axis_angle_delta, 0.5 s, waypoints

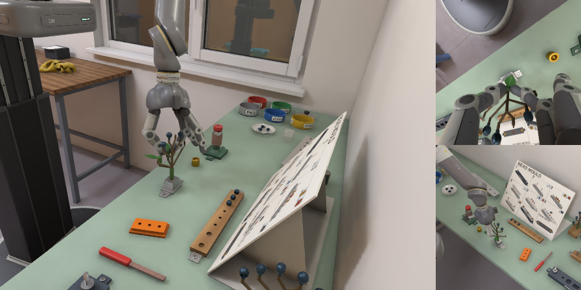R 492 -30 113, 8 -15 -99, 69 72 -5, 6, tips 0 -16 175, 30 102 174, 0 13 177, -30 95 176. Camera 796 -663 494, -22 86 -46, 95 29 9

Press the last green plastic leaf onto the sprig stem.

position: 0.2 0.3 -0.1; rotation: -0.70 0.72 -0.01 5.5; gripper: 0.0; thumb: 0.0 0.4 -0.1; index: 0.0 0.6 -0.5; middle: 0.0 -0.6 -0.2; ring: 0.0 0.0 0.0
